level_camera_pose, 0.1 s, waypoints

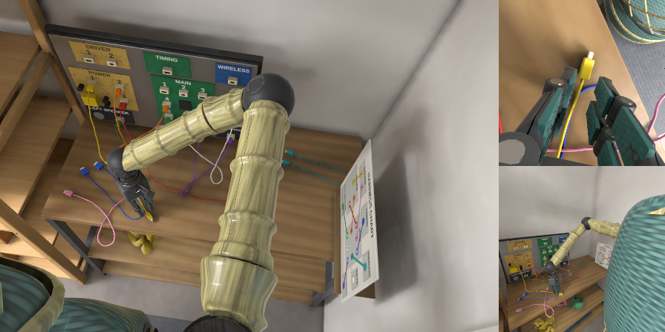R -263 1147 524, 10 99 -12, -79 0 -61, 24. Camera 1954, 7 85 52, 100 -8 0
R434787381510599488421500439024

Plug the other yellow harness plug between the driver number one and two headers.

R434791381509599488421500438024
